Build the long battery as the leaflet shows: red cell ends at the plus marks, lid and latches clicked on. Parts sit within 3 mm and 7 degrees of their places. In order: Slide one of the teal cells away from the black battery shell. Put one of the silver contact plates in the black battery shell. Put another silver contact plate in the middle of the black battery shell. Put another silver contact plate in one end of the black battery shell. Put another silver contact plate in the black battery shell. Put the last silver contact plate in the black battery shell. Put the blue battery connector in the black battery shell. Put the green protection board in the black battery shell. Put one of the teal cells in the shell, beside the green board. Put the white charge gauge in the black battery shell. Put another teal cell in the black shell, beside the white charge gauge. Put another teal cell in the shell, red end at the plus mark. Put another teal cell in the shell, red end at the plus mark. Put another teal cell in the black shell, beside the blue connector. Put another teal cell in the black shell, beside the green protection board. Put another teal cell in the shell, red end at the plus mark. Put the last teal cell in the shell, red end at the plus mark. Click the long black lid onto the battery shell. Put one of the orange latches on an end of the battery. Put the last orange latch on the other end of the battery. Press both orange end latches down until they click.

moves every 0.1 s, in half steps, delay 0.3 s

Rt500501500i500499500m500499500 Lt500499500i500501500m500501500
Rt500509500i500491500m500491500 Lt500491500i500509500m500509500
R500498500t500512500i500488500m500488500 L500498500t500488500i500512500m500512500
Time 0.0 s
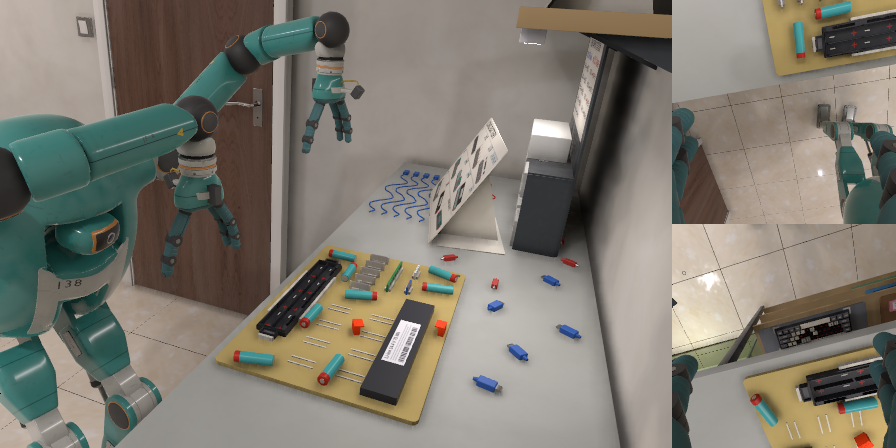C523 R448602454501600500554500584126t500425646i512574647m488574647e399557397 L498572539500600499446499416126t500575645i512426647m488426647e442532585

Rt500511499i500489499m500489499 Lt500489500i500511500m500511500
R500498500t500508499i500490499m500490499 L500498500t500492500i500511500m500511500
Rt500506500i500489500m500489500 Lt500494500i500511500m500511500
Rt500506500i500488500m500488500 Lt500494500i500511500m500511500
Rt500506500i500488500m500488500 Lt500494500i500511500m500511500
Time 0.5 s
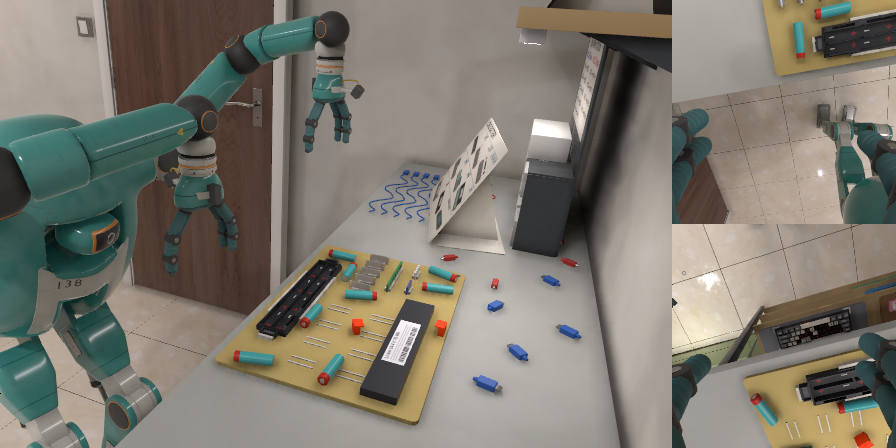C523 R448602454501600500554500584105t500438646i512560647m488560647e399556398 L498571539500600499446499416106t500562646i512439647m488439647e442532585

Rt500507500i500488500m500488500 Lt500493500i500511500m500511500
Rt500508500i500488500m500488500 Lt500492500i500511500m500511500
Rt500509500i500488500m500488500 Lt500492500i500511500m500511500
R500496500t500509500i500488500m500488500 L500496500t500491500i500512500m500512500
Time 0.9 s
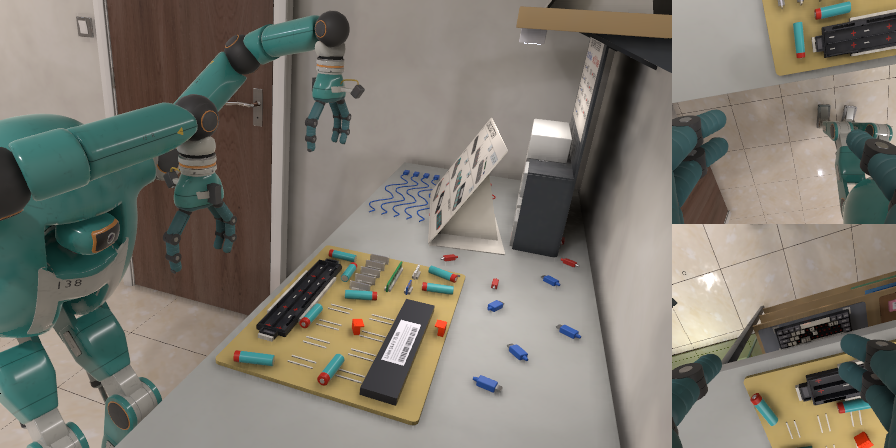C523 R448602454501600500555500584083t500446646i512546646m488546646e399556398 L498571539500600499446499416085t500555646i512453647m488453647e442532585

R500482500t500509500i500488500m500488500e504506501 L498482500t500491500i500512500m500512500e498486502
R498464500500500498500t500509500i500488500m500488500e507502505 L496464501500500498500t500491500i500512500m500512500e495468503
R498450502t500512500i500488500m500488500e502488508 L496450501t500489500i500513500m500513500e490452500
R498442502498500498500t500512500i500488500m500488500e501478512 L497444503498500498500t500488500i500513500m500513500e487444495
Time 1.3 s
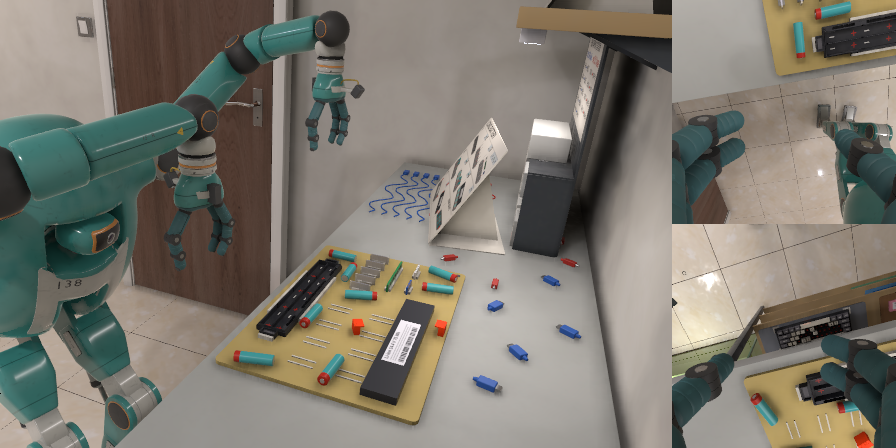C523 R448601454501600500555500584059t500456646i512532647m488532647e399557398 L498571539500600499446499416061t500545646i512466647m488466647e442531585

R500446500t500512500i500495500m500495500e497470513 L498448502t500487499i500506499m500506499e487444495
R500456500t500512500i500495500m500495500e492468512 L498456500t500487499i500506499m500506499e489446494
R498456500500500498500t500513500e488466513 L498456498t500487500e487444495
R498454500t500503499i500496499m500496499e487462513 L498452500500500498500t500498499i500503499m500503499e484440491
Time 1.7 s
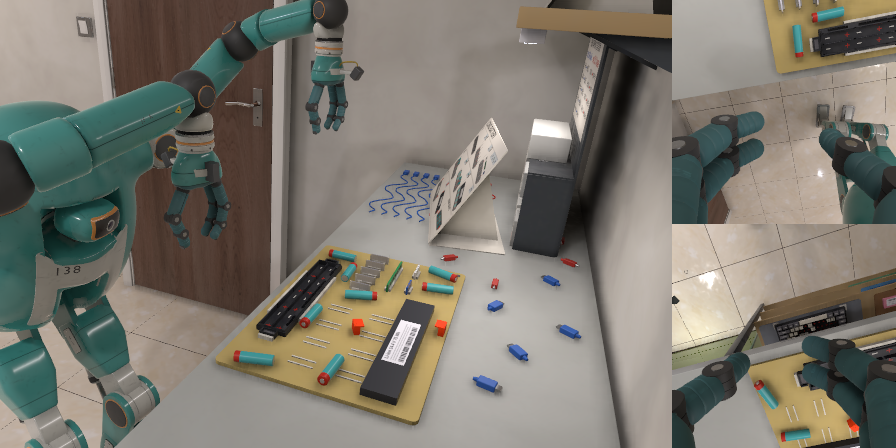C523 R447589454503600499555499584031t500469646i512518647m488518647e399552400 L497559540501600498447499415033t500531646i512481647m488481647e439520585

R498458500t500507497i500493498m500493498e485462516 L498458500t500494497i500508498m500508498e484442491
R500464502t500501500i500499500m500499500e484466520 L500464500t500498500i500499501m500499501e485444487
R502462502t500507499i500497499m500497499e480466523 L502464500t500493499i500502500m500502500e484444483
R502470500t500510497i500494498m500494498e479474525 L503470497500500502500t500489497i500505498m500505498e487450476
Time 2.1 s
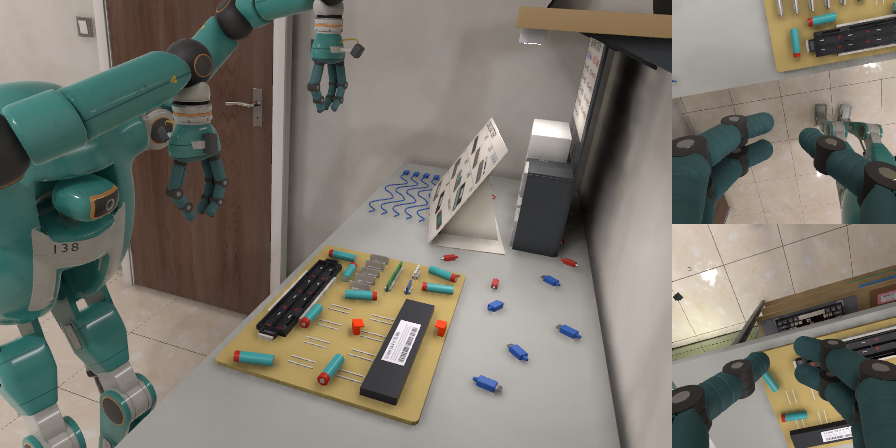C523 R447580454503600499555499584017t500480645i512514646m488514646e397544403 L497549540502600498447499415018t500520645i512485646m488485646e436507583

R502486498500500502500t500500501i500503501m500503501e477484527 L505484495t500501501i500499501m500499501e492460471
R503504497503500503500e486506521 L508504492501500504500t500503502i500497501m500497501e501480475
R503512497503500503500e498516511 L507512494e507498486
L506512499502500502500
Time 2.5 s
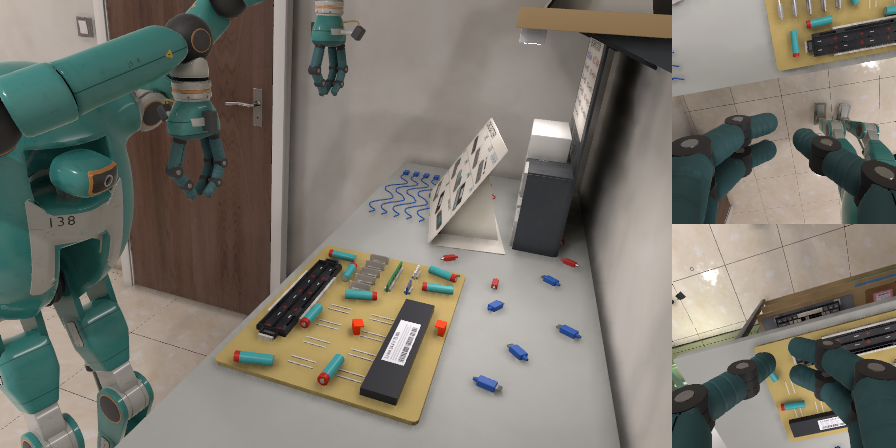C523 R447572454503600499555499584003t500489643i512509645m488509645e392538408 L497541540501600498447499415005t500511643i512490645m488490645e433496578

hold
hold
hold
B504502502
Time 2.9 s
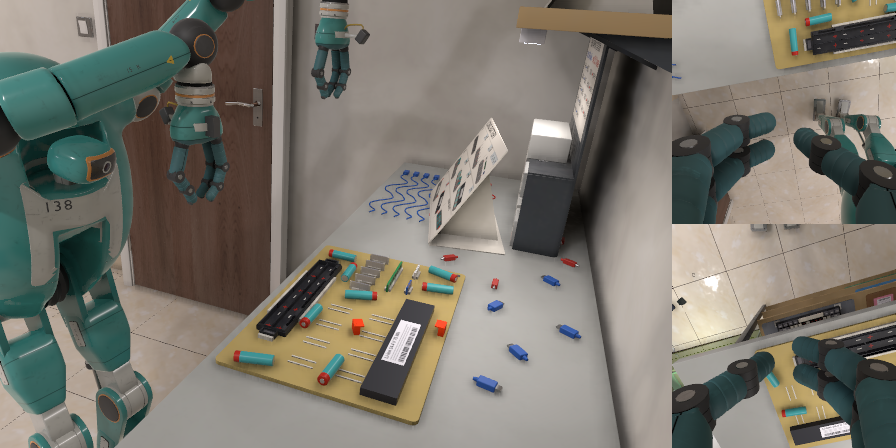C523 R448574454500600500555500584013t500484645i512514647m488514647e392541410 L498544539499600500447500415013t500516645i512486646m488486646e434496576

B513506507
B524512514
B535519520
B544524525
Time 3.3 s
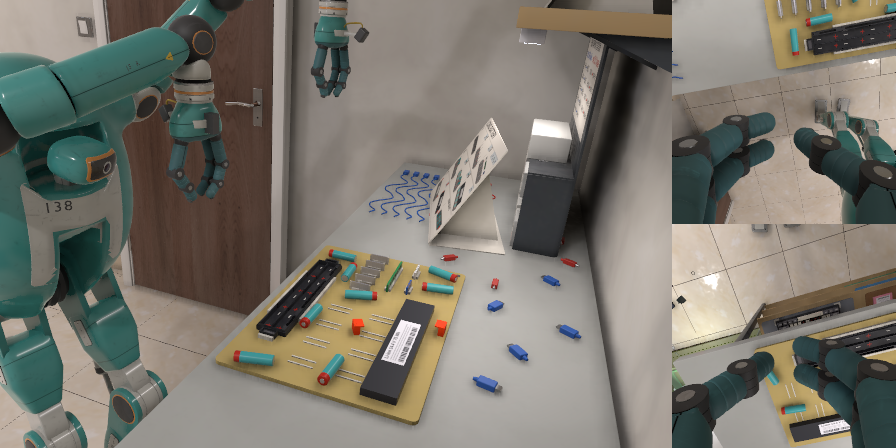C523 R448573454501600500554499584013t500484645i512515647m488515647e395540410 L498543540500600500447500415014t500516645i512485646m488485646e436496576

B551527529
B555529531
B556530532
L500498500 B555530531
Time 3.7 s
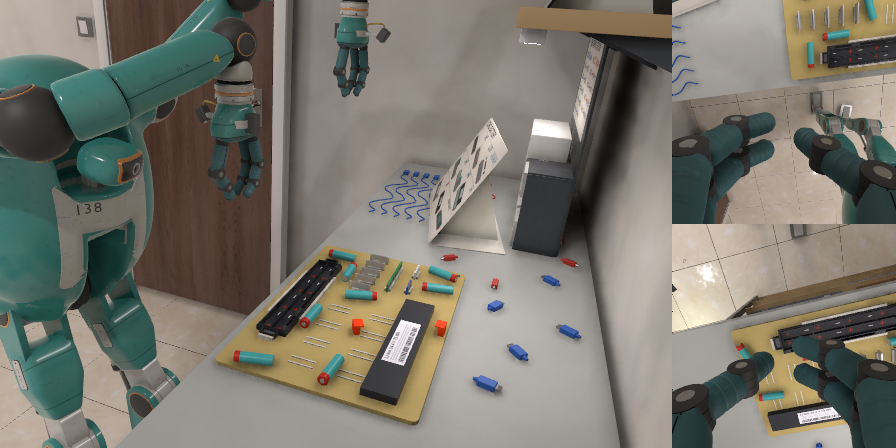C523 R470574459501600500549499587013t500484645i512515647m488515647e422540412 L514543548500600500453500412014t500516645i512485646m488485646e451496581

B551528530
B545525527
B538520522
B529515516
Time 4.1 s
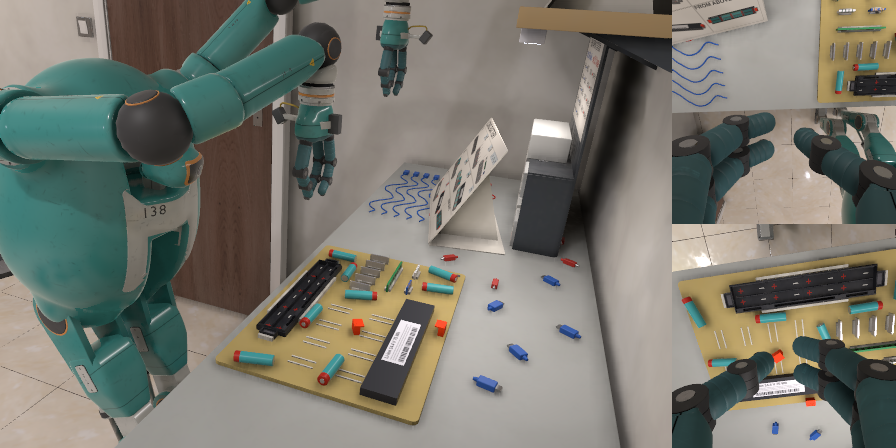C523 R502574469501600500540500591014t500484645i512515647m488515647e457540417 L537543561500600500461500408014t500516645i512485646m488485646e470496588

B518509510
hold
hold
hold
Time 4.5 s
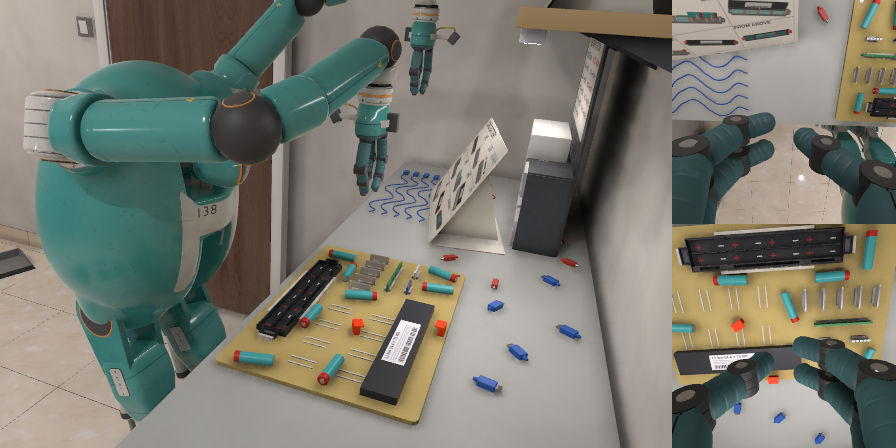C523 R521574477501600500535500594014t500484645i512515647m488515647e477540422 L551543572500600499467499406014t500516645i512485646m488485646e481496593

hold
hold
hold
R500498500
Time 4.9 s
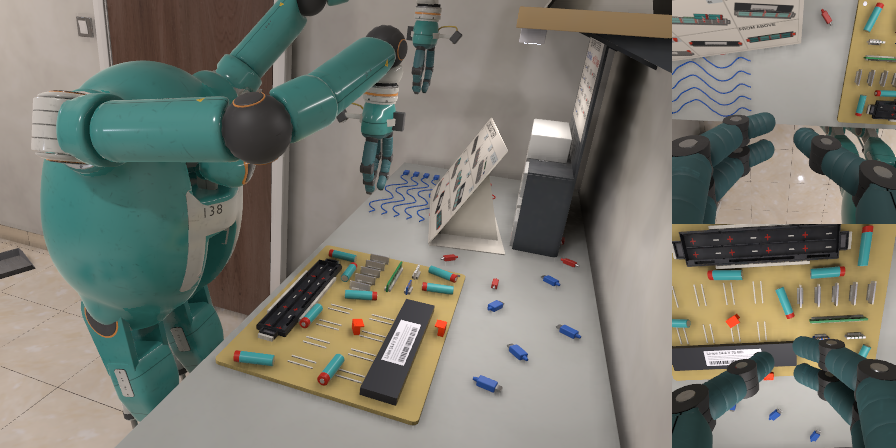C523 R520573478501600500534499594014t500484645i512515647m488515647e476540422 L550542572500600500467500406014t500516645i512485646m488485646e480496593

hold
hold
hold
E498503
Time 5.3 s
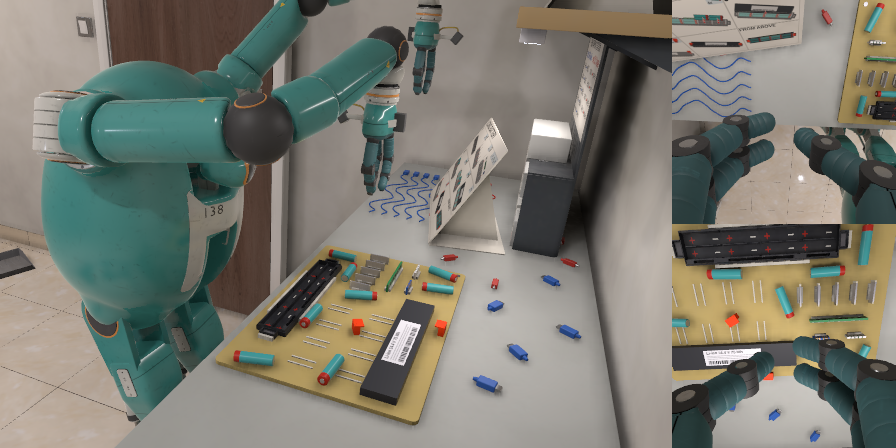C523 R521573478501600500534499594014t500484645i512515647m488515647e477540422 L551543572500600500467500406014t500516645i512485646m488485646e480496593

E485521
E463551
E442581
E431596
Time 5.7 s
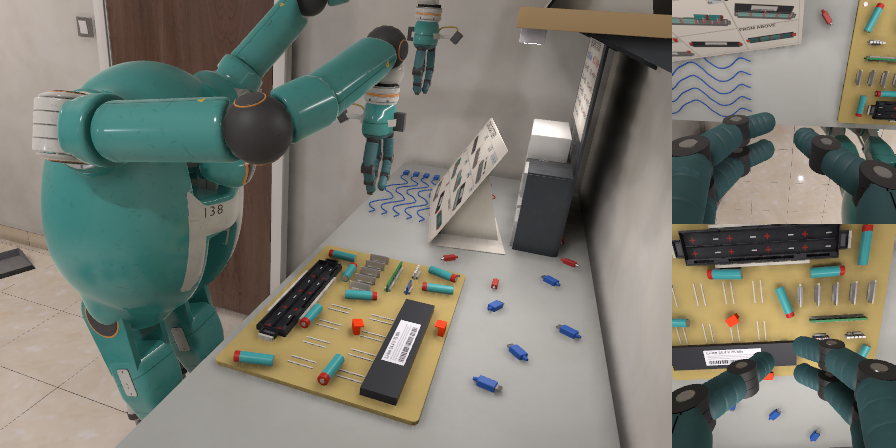C523 R521573478501600500535499594014t500484645i512515647m488515647e477540422 L551543572500600500467500406014t500516645i512485646m488485646e481496593

E436589
E455562
hold
hold
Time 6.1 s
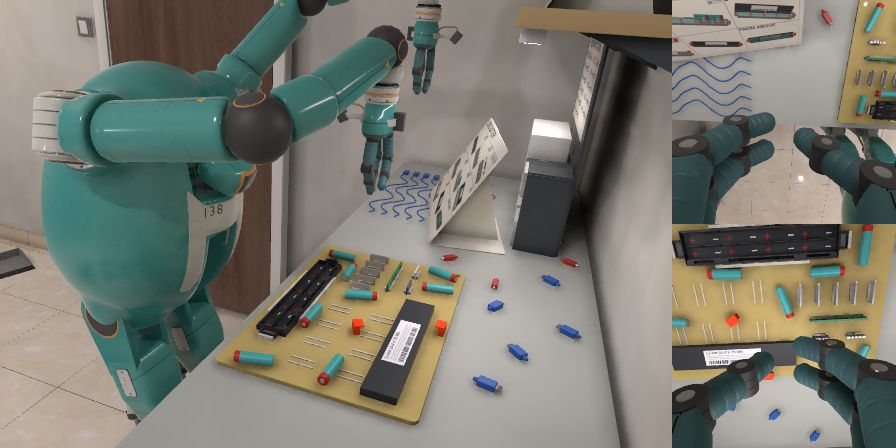C523 R521573478501600500534499594014t500484645i512515647m488515647e477540422 L551543572500600500467500406014t500516645i512485646m488485646e480496593

hold
hold
hold
hold
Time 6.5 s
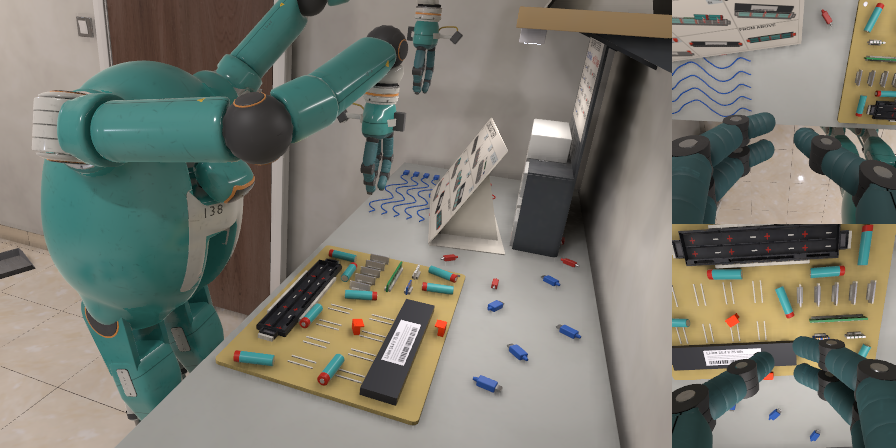C523 R521573478501600500534499594014t500484645i512515647m488515647e477540422 L551543572500600500467500406014t500516645i512485646m488485646e480496593

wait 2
L501500502499498498500
L502500506497498497500
L502500510497496497500
L502500512494496496500
L505500513494494494500
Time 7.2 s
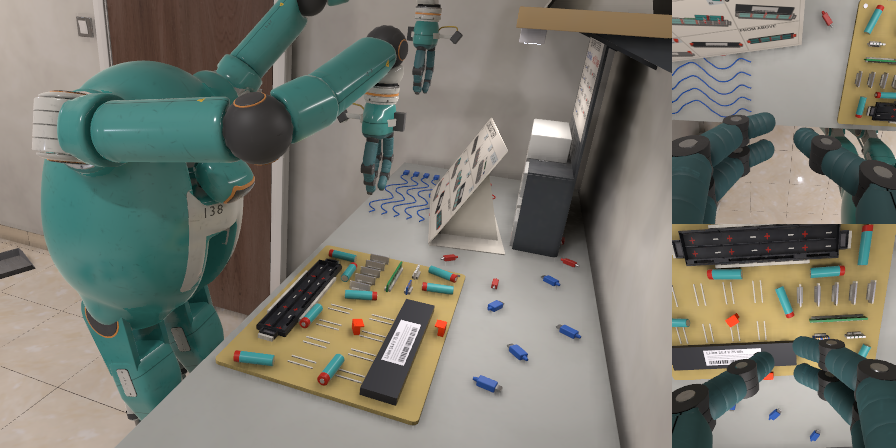C523 R521573478501600500534499594014t500484645i512515647m488515647e477540422 L551543572501600499468499405014t500516645i512485646m488485646e480496594

L505502515491492493500
L506502517488490491500
L507504519488490490500
L507504519485490488500
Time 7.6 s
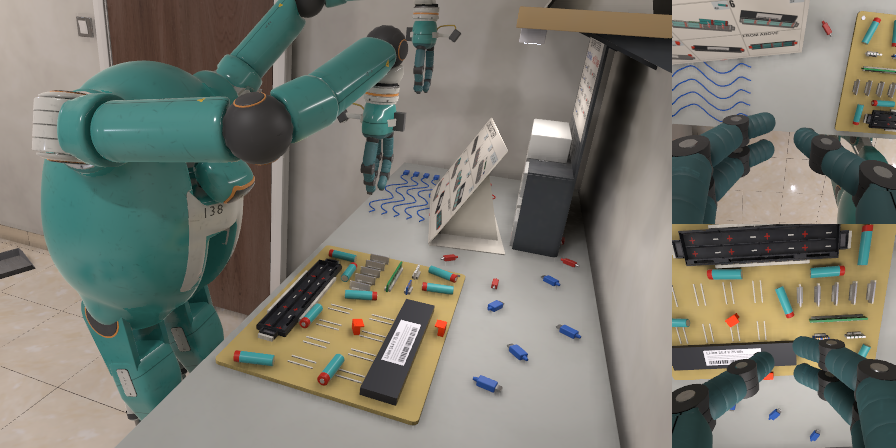C523 R521573478501600500534499594014t500484645i512515647m488515647e477540422 L552543575506600494472496404014t500516645i512485646m488485646e478497599

L509506518483488487500
L510508516481488488500
L511510513481488488500
L512512510476488487500
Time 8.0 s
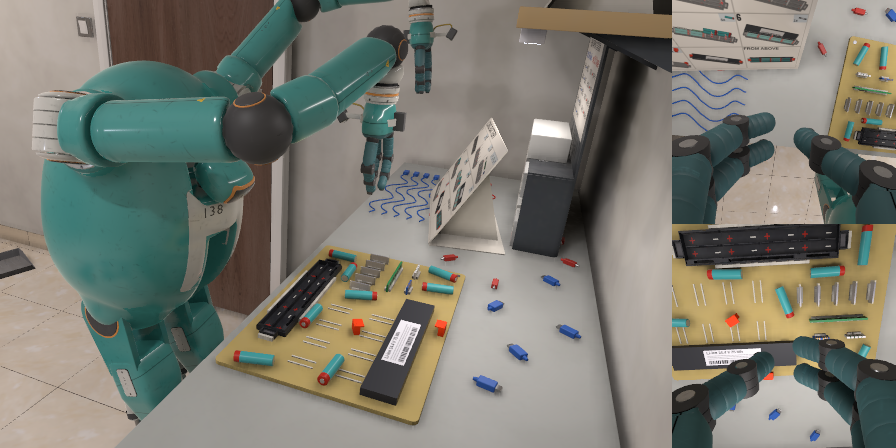C523 R521573478501600500534499594014t500484645i512515647m488515647e477540422 L554544579515598484479487403014t500516645i512485646m488485646e475501608

L514514503474488486500
L517514494471488485500
L520514484467488484500e491554546
L525510470462488482500
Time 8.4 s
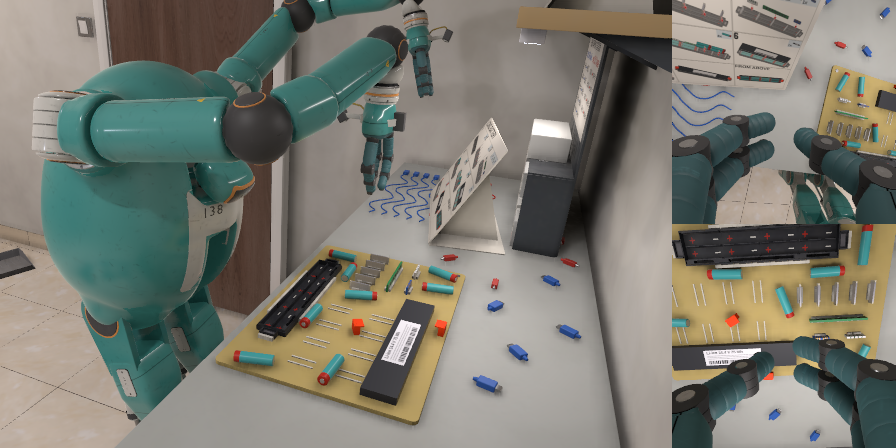C523 R521573478501600500534499594014t500484645i512515647m488515647e477540422 L557546580526591469486472405014t500516645i512485646m488485646e472509618

L532500454454488478500
L537490444449488476500e506574534
L537476438447490477500e510572528
L534464435445490477500e514574521
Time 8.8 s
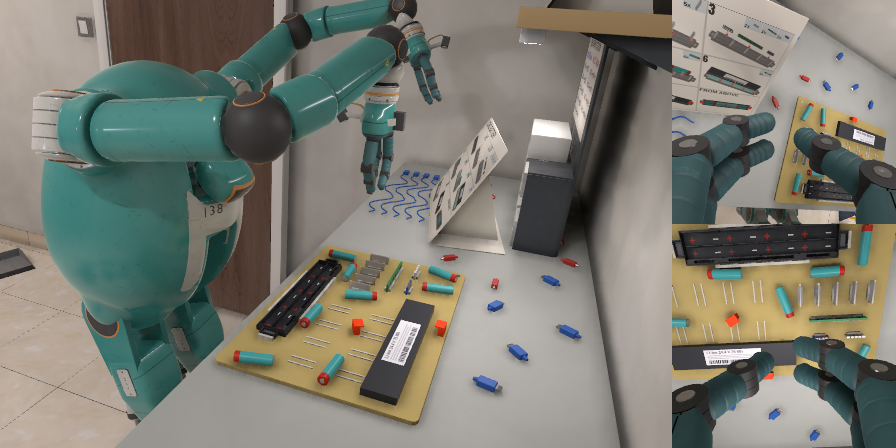C523 R521573478501600500534499594014t500484645i512515647m488515647e477540422 L563548573541575448489448415014t500516645i512485646m488485646e471522628

L527454433442492476500e516574515
L522456437442492476500e519578512
L516462439448494474500e520576503
L514492438466498465500e523574498
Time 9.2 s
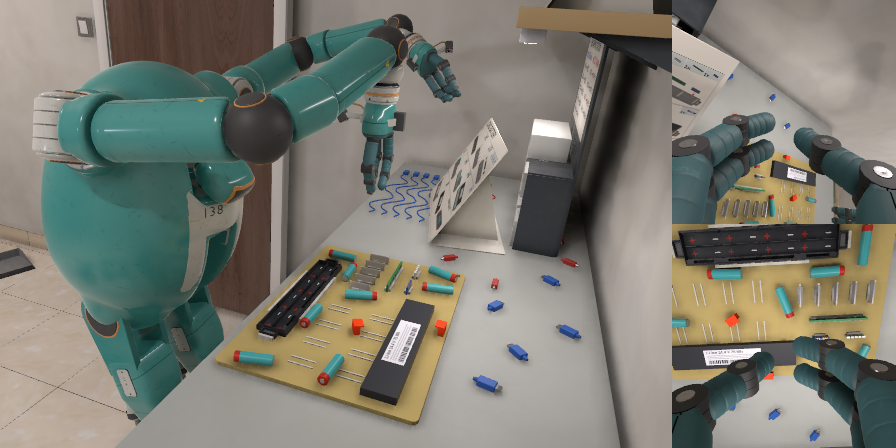C523 R521573478501600500534499594014t500484645i512515647m488515647e477540422 L571540558556541428483421442014t500516645i512485646m488485646e473537632

L511548436498500452500
L503600437530502440500
L490614442550504431500
L486590456555504427500
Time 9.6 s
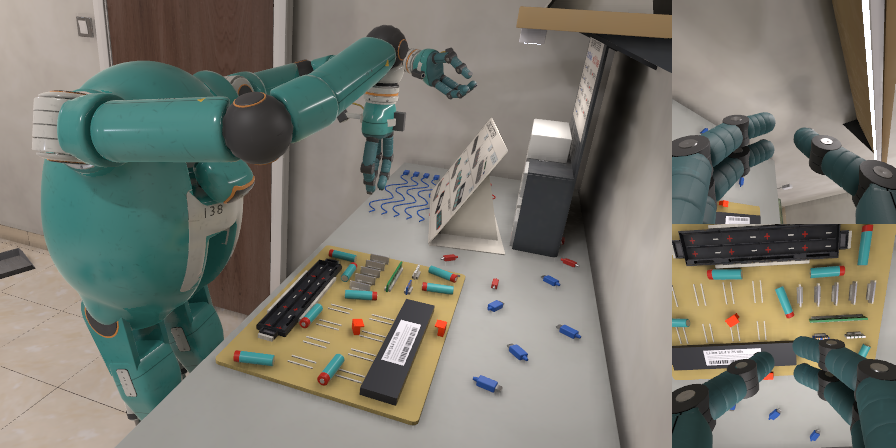C523 R521574478501600500535500594014t500484645i512515647m488515647e477541422 L574539544563508423462417460014t500516645i512485646m488485646e478552632

L493540475550502427500
L505482496546498426500e503482497
L516436514542494423500e497462499
L516404522540492422500e499450498
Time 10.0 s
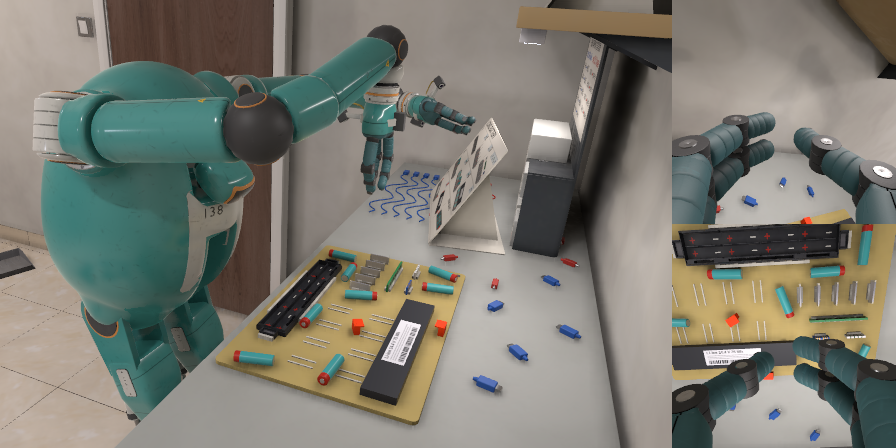C523 R521573478501600500534499594014t500484645i512515647m488515647e477540422 L572557535565503424429467438014t500516645i512485646m488485646e480558631

L508392523540494422500e492444501
L498390518542496421500e491446499
L486394507544498421500e491452499
L471410491547502417500e495460498
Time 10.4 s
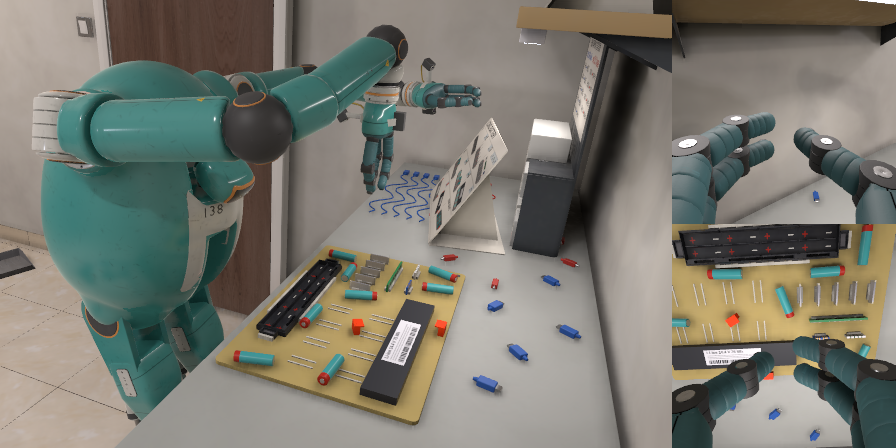C523 R521573478501600500534500594014t500484645i512515647m488515647e477540422 L574538538565488425431530435014t500516645i512485646m488485646e479548631

L454434472549508412500e501474496
L436458451552516403500e511488494
Re498500501 L420490431554524396500e521502488
Re497502499 L410514422551530394500e529508485
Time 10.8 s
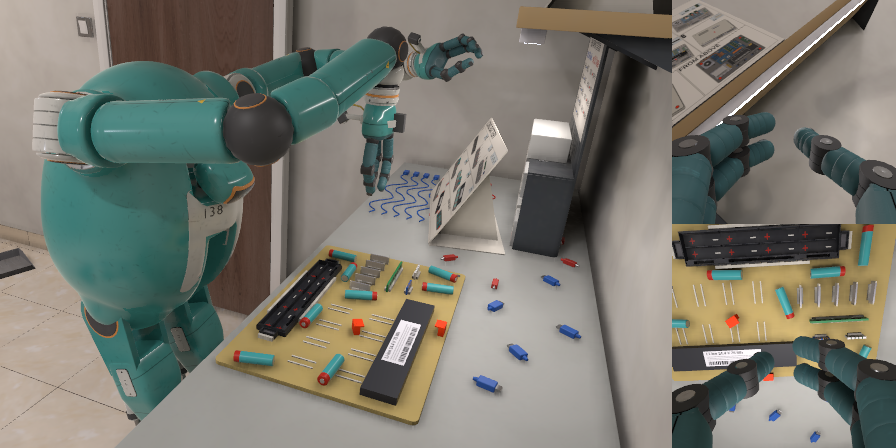C523 R521573478501600500535499594014t500484645i512515647m488515647e477540422 L568518536552478418467584456014t500516645i512485646m488485646e478539630

L406530421545532395500e530508483
L406544428541536396500e533506480
L407552438537540397500e532498478
L413562446532542401500e534496475
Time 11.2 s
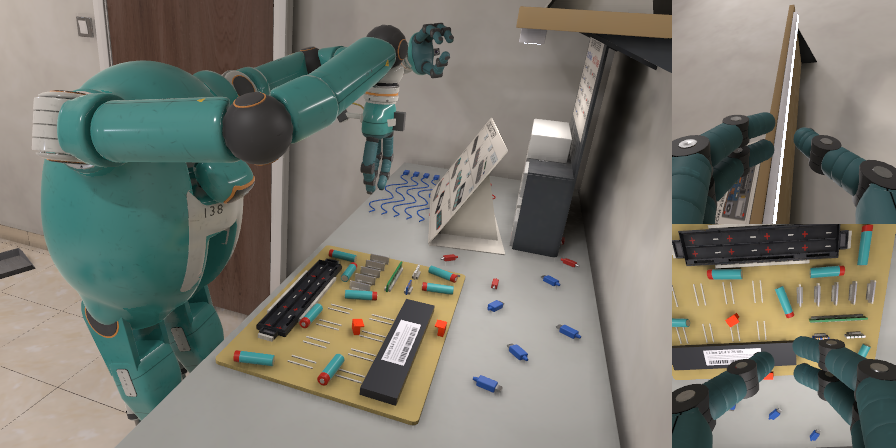C523 R521573478501600500534499594014t500484645i512515647m488515647e477540422 L548520520517484403536593491014t500516645i512485646m488485646e484540627

L419568457529544404500e533494473
L426572467528548407500e532490471
L435572479527550410500e530484470
L447578487525552415500e528484471
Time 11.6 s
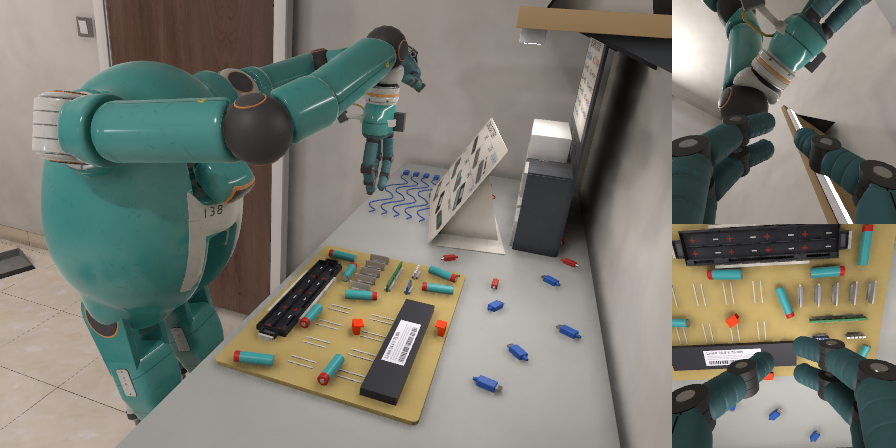C523 R521574478501600500535500594014t500484645i512515647m488515647e477541422 L528534508482509402588546489014t500516645i512485646m488485646e491540622

L457574498522554420500e524480472
L469570507522554426500e523478470
L479566514524554432500e521476471
L488558519524554436500e518474472
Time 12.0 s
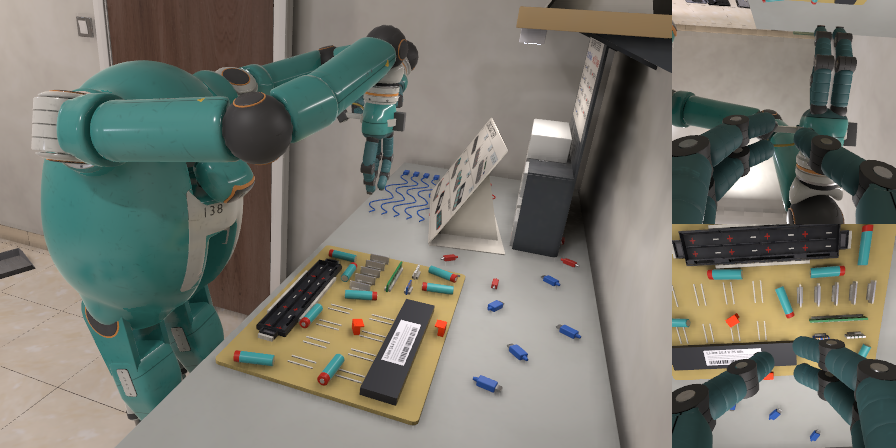C523 R521573478501600500534499594014t500484645i512515647m488515647e477540422 L515551505464544418589490455014t500516645i512485646m488485646e496536616

L496552525523552441500e514474474
L504544528523550447500e512472474
L511536530524548453500e511474477
L515530531523546458500e511478477
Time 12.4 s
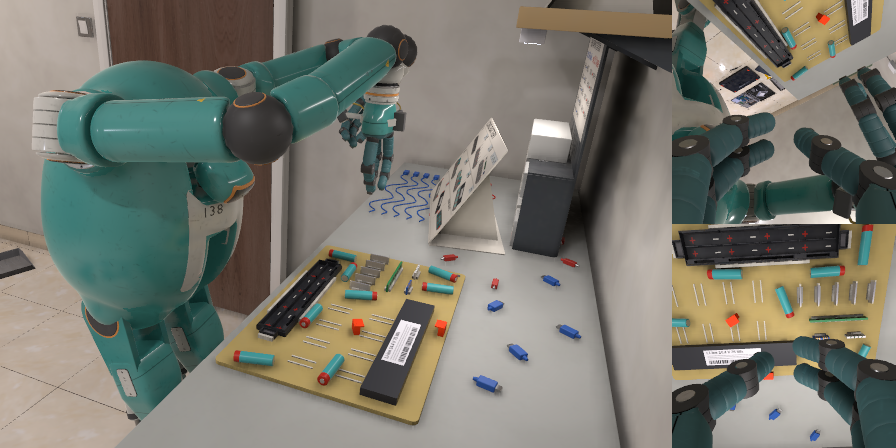C523 R521573478501600500534500594014t500484645i512515647m488515647e477540422 L513565510464574443552465422014t500516645i512485646m488485646e500531610

L519520529524542460500e505472479
L521516529523538464500e503472480
L521510529523534470500e504478482
L520508527521532475500e503480484
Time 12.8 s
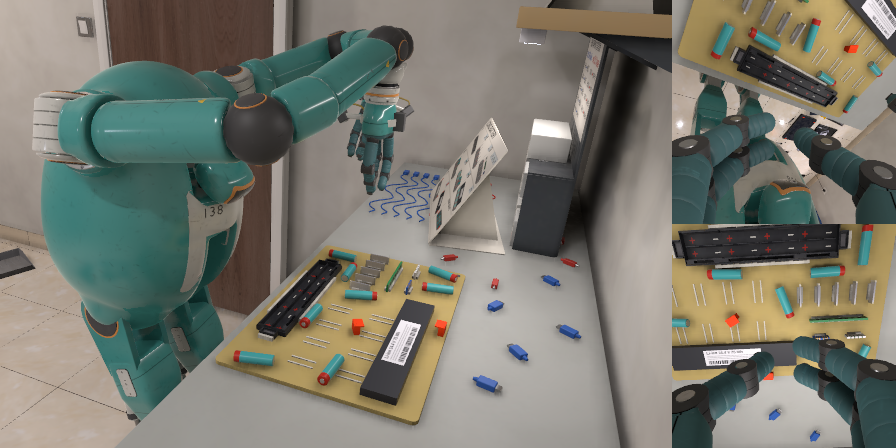C523 R521573478501600500534499594014t500484645i512515647m488515647e477540422 L516572518476592468510470405014t500516645i512485646m488485646e502525605

L521502524520528478500e502482487
L518500521517524481500e500484489
L515498518515520484500e501488491
L514496514512516487500e499488492
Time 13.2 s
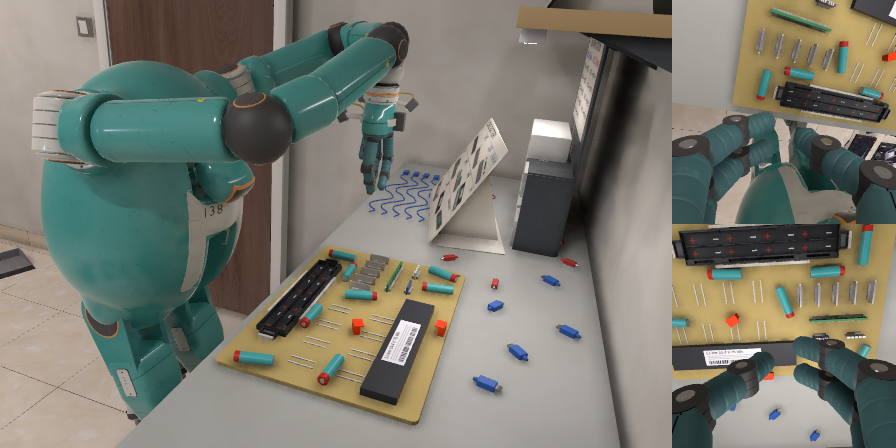C523 R521573478501600500534499594014t500484645i512515647m488515647e477540422 L521573524489599488482486403014t500516645i512485646m488485646e502521602

L510496511509512490500
L507496508508508493500
L504502505
L503500501
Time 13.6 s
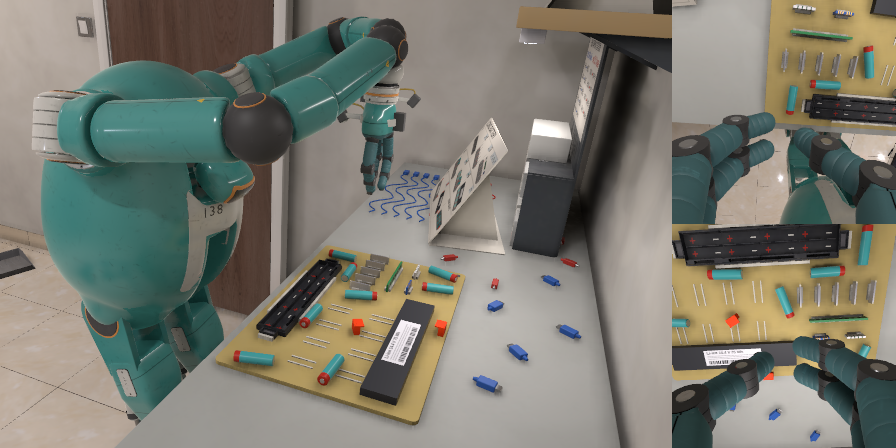C523 R521573478501600500534499594014t500484645i512515647m488515647e476540422 L524572527498600497468497405014t500516645i512485646m488485646e502518601

hold
hold
hold
hold
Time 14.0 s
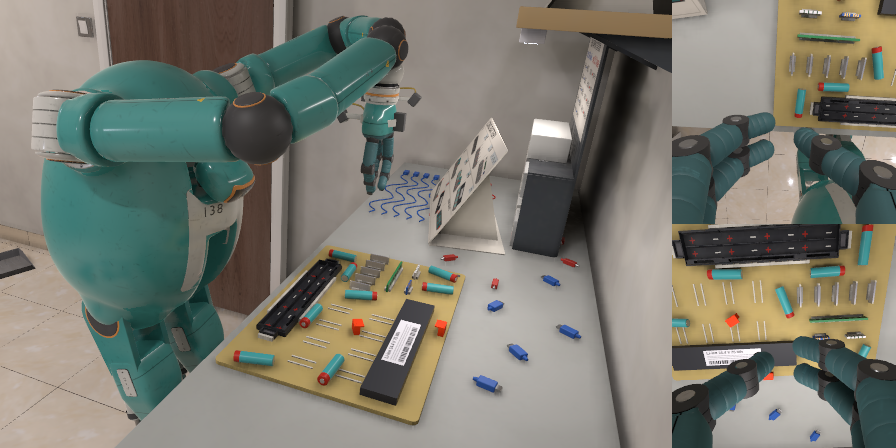C523 R521573478501600500534499594014t500484645i512515647m488515647e477540422 L525572528500600500467500406014t500516645i512485646m488485646e503518600

R505502502501500497500
R510504505502502495500
R515508507505504490500
R521510512506504487500
R526512514507504485500e500502494
R531514516508506482500e499502492
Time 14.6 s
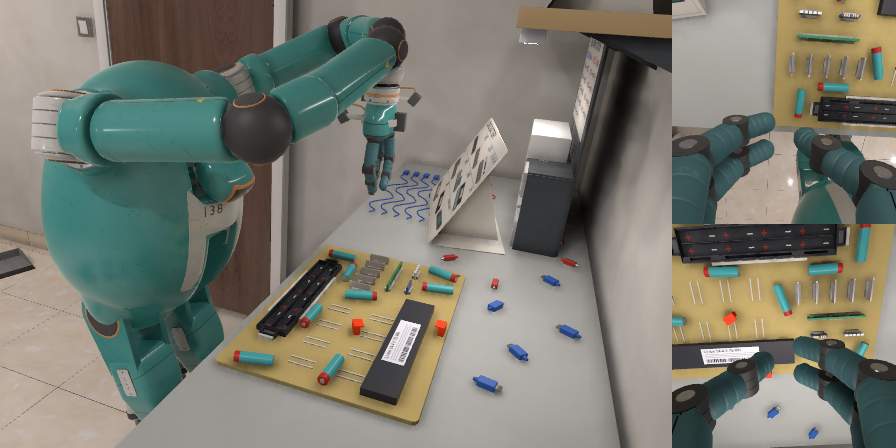C523 R523574478504600501535497593014t500484645i512515647m488515647e476541422 L525572528500600500467500406014t500516645i512485646m488485646e502518600

R537512519511506477500e498506490
R540510524514506474500e496508489
R543510525515504471500e496510489
R546508526517502470500e497512486
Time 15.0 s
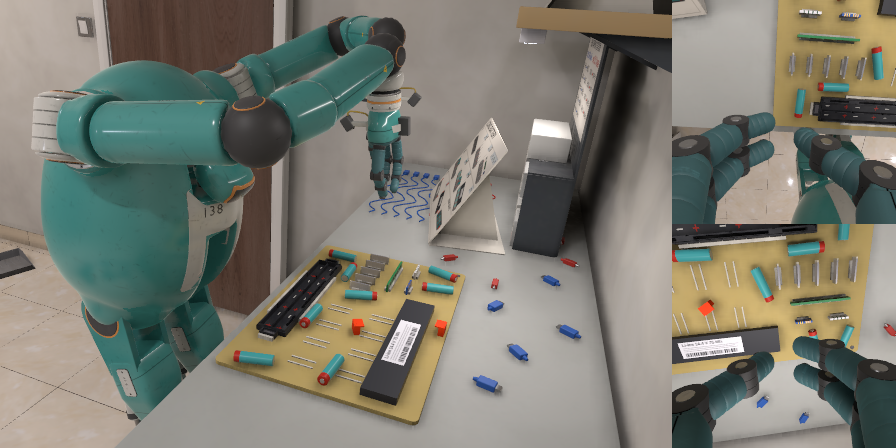C523 R529577482516598507538487592014t500484645i512515647m488515647e476542420 L525573528500600500467500406014t500516645i512485646m488485646e503518600

R548504532518502468500e497514486
R547498536521500465500e495514485
R544492539523496462500e494512483
R540486539524494461500e493514481
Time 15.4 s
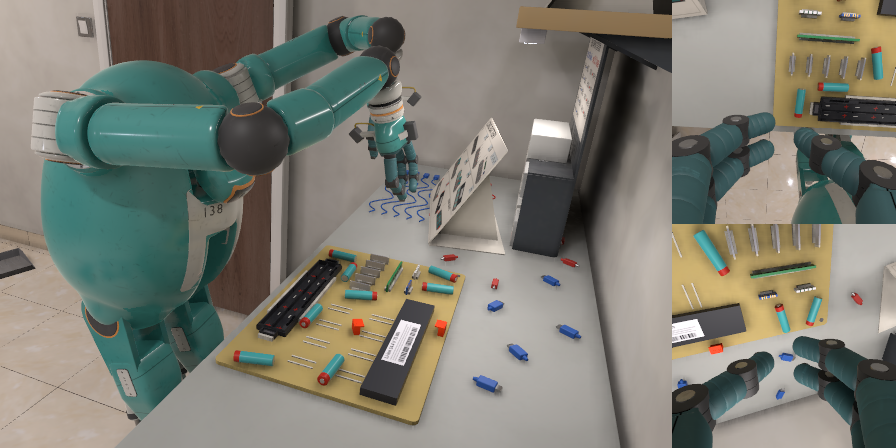C523 R540578488537591517536469588014t500484645i512515647m488515647e476544418 L525573528500600500467500406014t500516645i512485646m488485646e503519600

R536480540524490460500e493516479
R531466540524484455500e491510480
R524460538521480452500e488508479
R517452534518476449500e487504477
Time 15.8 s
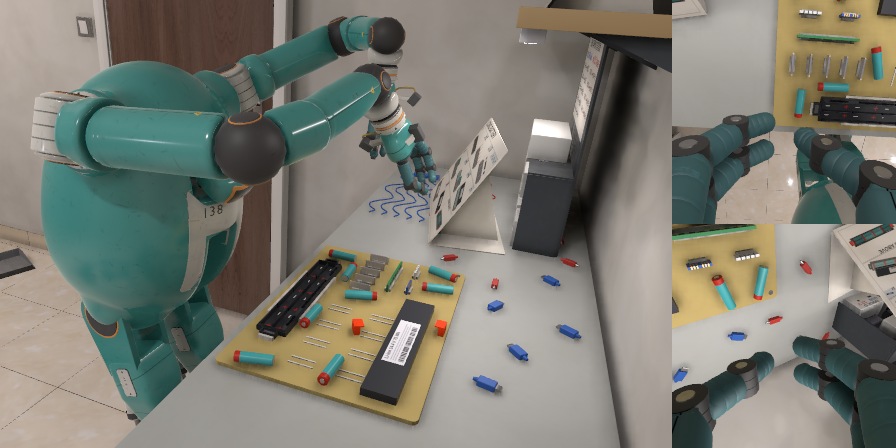C523 R549576497559574533522447582014t500484646i512515647m488515647e475547415 L525573528499600500467500406014t500516645i512485646m488485646e503519600

R505444532512470445500e487498475
R495438527504464439500e485492471
R480434522496460436500e483486470
R467442516486456433500e480484469
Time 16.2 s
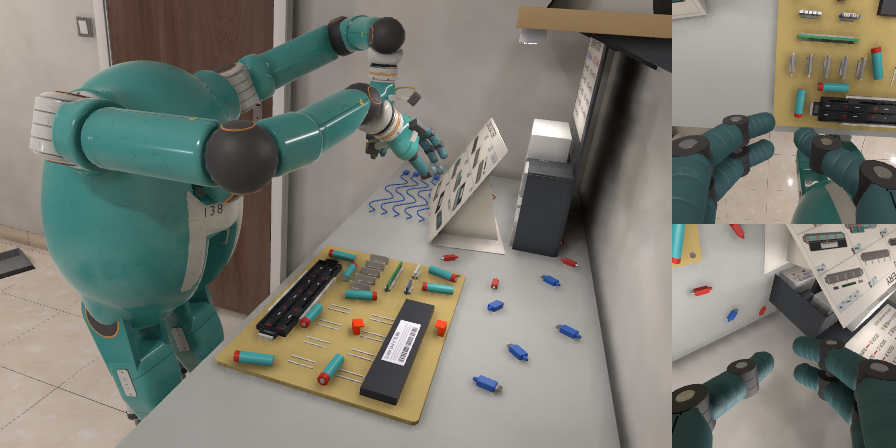C523 R555565505574543552486434574014t500484646i512515647m488515647e472547410 L525572528500600500467500406014t500516645i512485646m488485646e503518600

R453454512478454433500e478484470
R442472510470454434500e479484471
R432492507464452436500
R424514502459450440500
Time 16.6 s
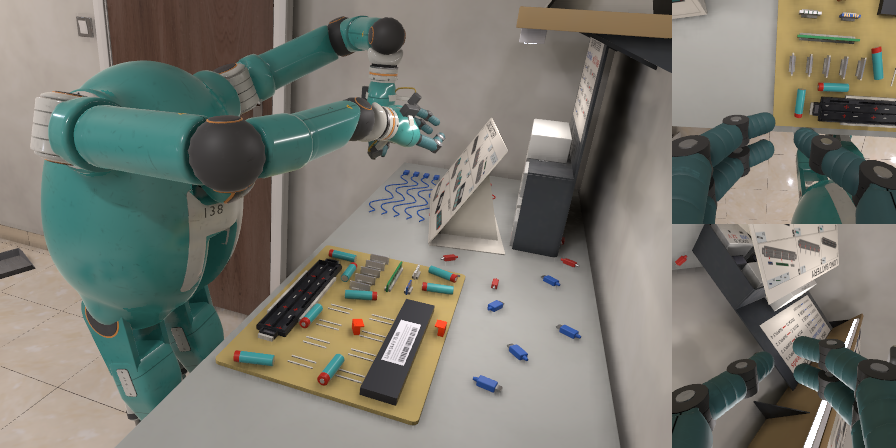C523 R549551510568512573437458566014t500484646i512515647m488515647e468544404 L525572528500600500467500406014t500516645i512485646m488485646e503518600

R421532494454450444500e478484474
R420552484451450447500
R422570473448450451500
R428580458446450456500e479490478
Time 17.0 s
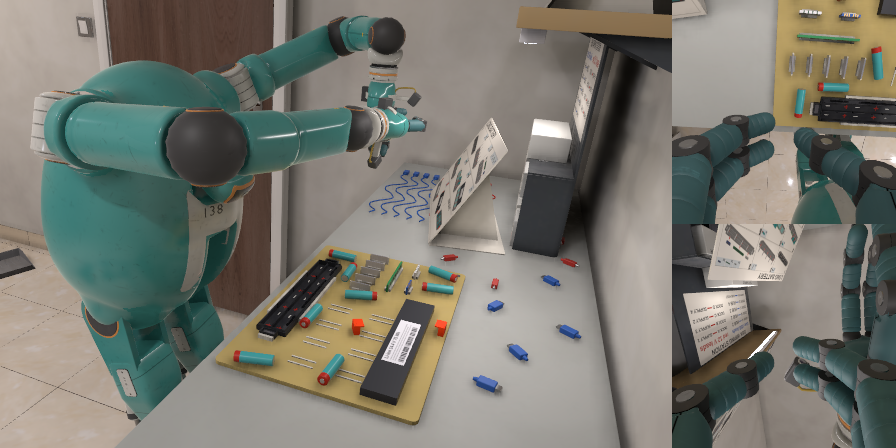C523 R533551511543509590410510542014t500484646i512515647m488515647e463540398 L525573528500600500467500406014t500516645i512485646m488485646e503518600

R434588445443450461500e480494480
R443596431443454465500e481494481
R452592420442456470500e481490483
R460590408442460476500e482492485
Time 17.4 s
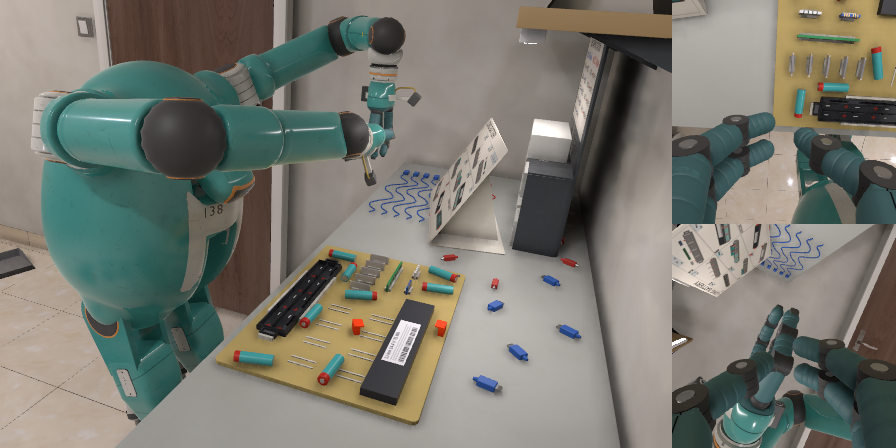C523 R516567504516536592414550496014t500484646i512515647m488515647e458538393 L525573528500600500467500406014t500516645i512485646m488485646e503519600

R470582400444464480500e482492485
R477572396445468484500e483492487
R481564394447470487500e485494488
R487552394449474489500e485492488
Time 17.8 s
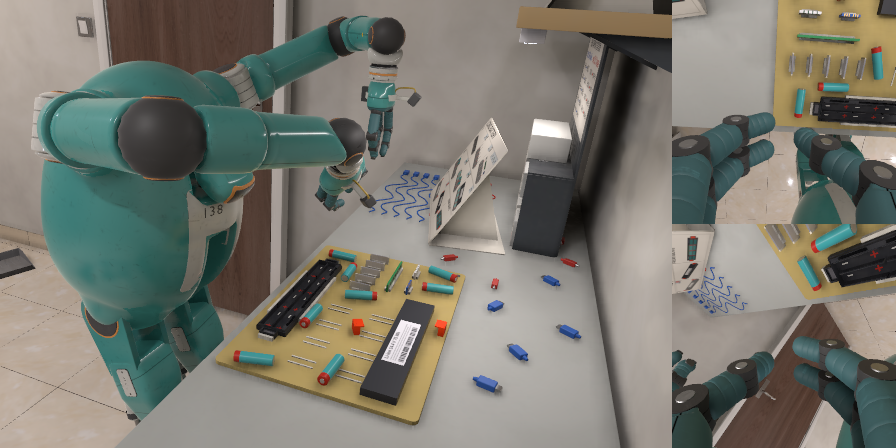C523 R507588485502569572434555449014t500484646i512515647m488515647e454537389 L525572528500600500467500406014t500516645i512485646m488485646e503518600

R491542399454478491500e486494490
R493532405457482492500e488494491
R496522412462484495500e489494493
R498516422465488498500e492496495
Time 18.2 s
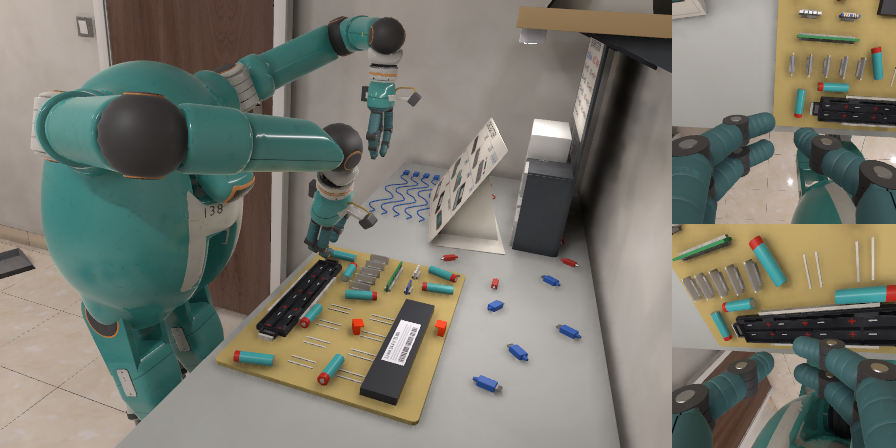C523 R503602462498591541453535419014t500484646i512515647m488515647e450536386 L525573528499600500467500406014t500516645i512485646m488485646e503518600

R497508433469490496500e492496495
R497508446475492496500e494498496
R499506456480494499500e495498498
R499500468485496499500e497496499
